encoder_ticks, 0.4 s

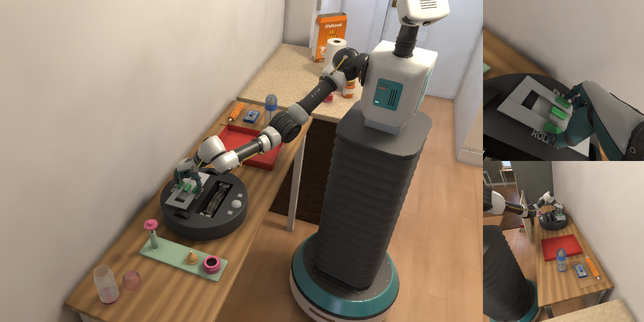R joints 48 21 43 -20 -77 67, 572 -537 101, -1 0 -100, 18 -98 0, 53, tips 14 0 124, 14 91 125, 6 45 62, -10 43 56, -22 42 51. Torso joints 424. Base. Camera 1418 244 1126, -66 -42 -62, -54 84 1
2593,2284,2537,1818,1170,2815,53,14,0,124,14,91,125,6,45,62,-10,43,56,-22,42,51,424,0,0,2048

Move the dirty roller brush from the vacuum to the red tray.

2531,2293,2701,1870,1118,2712,55,15,-1,124,15,95,125,6,43,73,-10,41,62,-21,39,58,424,0,0,2048
